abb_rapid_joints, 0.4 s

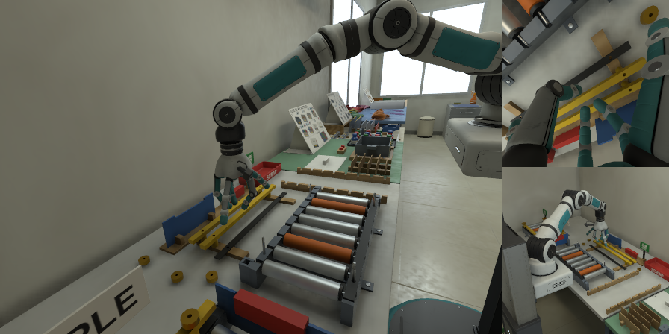R joints -31 61 58 0 61 31, 665 360 107, 0 0 -100, 100 0 0, 28, tips 0 -22 146, 113 -36 129, 13 18 147, -13 18 147, -112 -36 129. Torso joints 717. Base. Camera 294 873 421, 50 -81 -31, -86 -50 -8
MoveAbsJ [-30.8,61.0,57.8,-0.3,61.0,30.9], vmax, fine, tool0;
g_MoveTo 28.2;
Set_thumb [0.0,-22.0,146.5];
Set_index [112.5,-36.4,128.9];
Set_middle [12.8,17.9,146.6];
Set_ring [-13.4,17.9,147.0];
Set_little [-112.2,-36.2,129.5];
Set_torso [716.6];
Set_base [0.0,0.0,0.0];

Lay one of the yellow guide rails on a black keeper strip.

MoveAbsJ [-29.8,69.6,43.4,0.2,66.9,29.7], vmax, fine, tool0;
g_MoveTo 28.4;
Set_thumb [0.0,-22.1,146.5];
Set_index [112.6,-36.5,128.8];
Set_middle [13.1,17.4,146.2];
Set_ring [-12.5,18.2,146.2];
Set_little [-112.8,-36.1,128.8];
Set_base [-0.1,-0.1,0.0];
